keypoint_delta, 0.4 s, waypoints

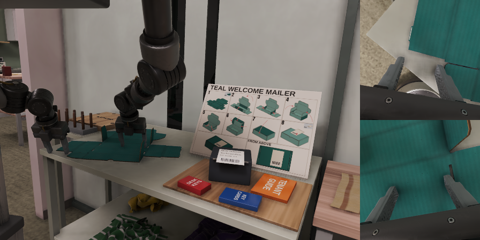R -181 333 1023, 3 92 38, 100 0 -8, 82. L -448 336 932, 3 93 38, 100 0 -8, 55. Base. Camera 350, 1 22 98, 100 -3 0

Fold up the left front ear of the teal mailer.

R501512500495500499504500498 L508503501506500501497501502 B500500500
